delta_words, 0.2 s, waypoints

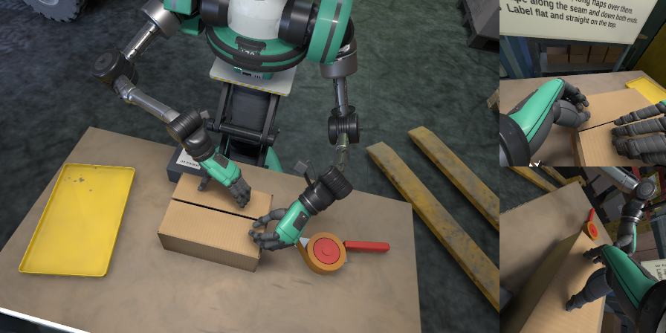R -12 729 406, -8 96 -28, 98 3 -20, 96, tips 15 -12 123, 21 106 124, 5 110 124, -13 106 122, -28 103 102. L 75 716 300, -70 70 16, 23 1 97, 8, tips 15 -35 125, 21 -58 126, 4 -58 125, -12 -59 122, -28 -61 109. Base. Camera 875, 7 83 56, 100 -8 0

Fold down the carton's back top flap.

R left 1 down 5 near 1 tipleft 1t500500501i500499500m498495501r500500500l500499501 L left 1 down 4 near 2 tipaway 0 open 1t500500500i500500500m500500500r499498501l500500500 B500500500
